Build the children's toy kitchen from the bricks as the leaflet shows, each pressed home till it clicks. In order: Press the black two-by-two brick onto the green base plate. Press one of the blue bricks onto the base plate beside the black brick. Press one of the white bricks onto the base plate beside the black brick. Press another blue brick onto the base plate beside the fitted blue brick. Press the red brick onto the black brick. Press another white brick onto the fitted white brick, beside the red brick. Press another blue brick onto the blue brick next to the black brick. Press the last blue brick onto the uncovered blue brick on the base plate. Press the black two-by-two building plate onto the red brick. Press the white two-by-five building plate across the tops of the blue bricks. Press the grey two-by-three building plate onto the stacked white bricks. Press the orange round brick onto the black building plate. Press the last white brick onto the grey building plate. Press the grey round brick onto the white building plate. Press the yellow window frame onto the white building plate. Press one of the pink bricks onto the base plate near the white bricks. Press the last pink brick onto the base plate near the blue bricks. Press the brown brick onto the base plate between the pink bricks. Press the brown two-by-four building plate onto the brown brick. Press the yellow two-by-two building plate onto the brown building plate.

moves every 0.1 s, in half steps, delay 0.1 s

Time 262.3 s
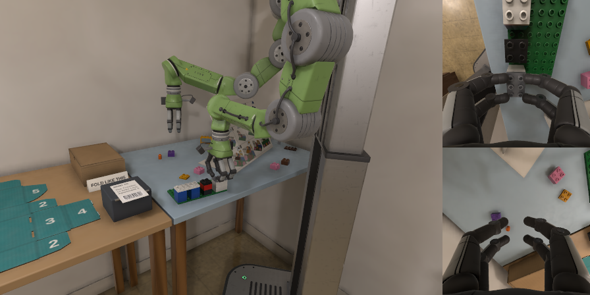C519 R452576525500600500511500401025t518479647i518521647m482520647r482480646e527527511 L502604461501600499448501585020t519517630i518481629m482482629r482518629e543533397

R484516504501508502500 L502482499
R474528508500510500500 L503470501
R461540513500514500500 L507468500t500501501i500500501m500499501r500501501
R448552518500520500500 L514470501
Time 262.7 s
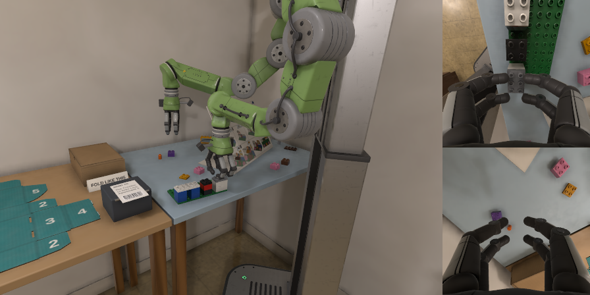C519 R448581527500600500505500400025t518479647i518521647m482520647r482480646e521526512 L503599461500600499448501585020t519517630i518481629m482482629r482517629e543532396

R442558519501522502500 L516478500t500502500r500502501
R444556518501522502500 L518488499t500501500i500499500m500499501
R452550516501520502500 L513496499t500501500r500501501
R461542513501516502500 L507498500
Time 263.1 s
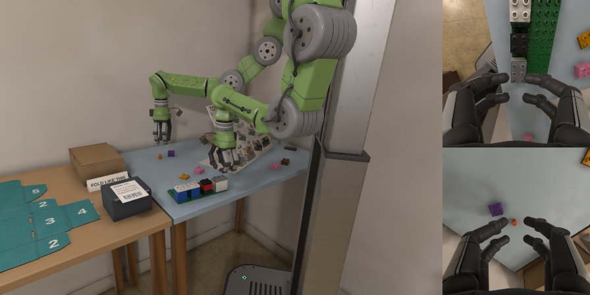C519 R437592530501600500491500400025t518479647i518521647m482520647r482480646e511524514 L505595462500600499448501585022t519519630i518481630m482481630r482519630e543531395

R474532508501512502500 L504498500
R484522504
R492512502502504503500
R498504501
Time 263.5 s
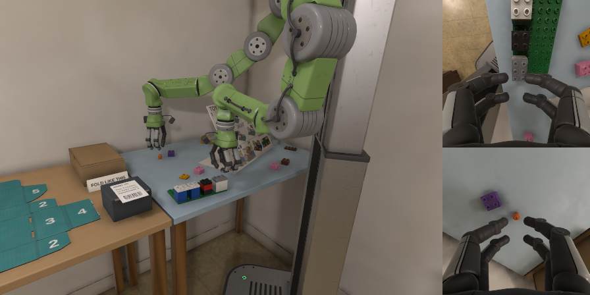C519 R430600532501600500482500402025t518479647i518521647m482520647r482480646e503519516 L506595462501600499448501585023t519519630i518480630m482481631r482519631e543531394

R502502499
R502500499
hold
hold
R502504499
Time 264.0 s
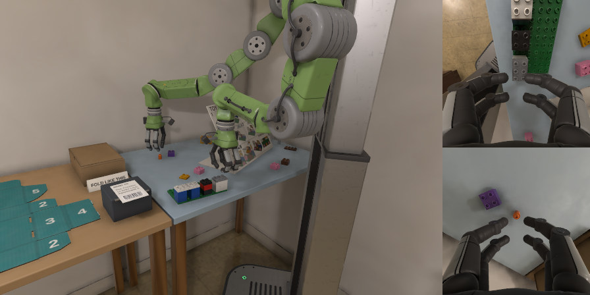C519 R429601533500600501481501402025t518479647i518521647m482520647r482480646e503519516 L506595462501600499448501585023t519519630i518480630m482481631r482519631e543531394

R502510499498500501500
R501518497
R499526498
R499528498
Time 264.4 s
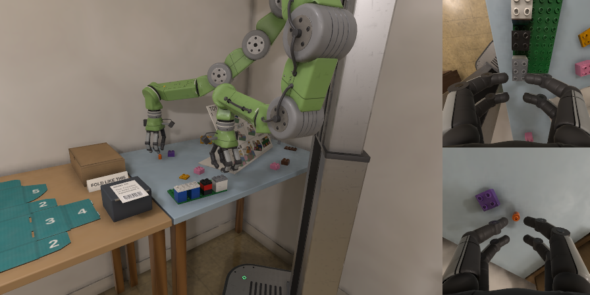C519 R429604532500600500481500402025t518479647i518521647m482520647r482480646e502518517 L506595462501600499448501585023t519519630i518480630m482481631r482519631e543531394

R500528500499500498500
R502520499
R503510501t500503500i500497500m500497500r500502500
R502504499t500505500i500495500m500495500r500505500
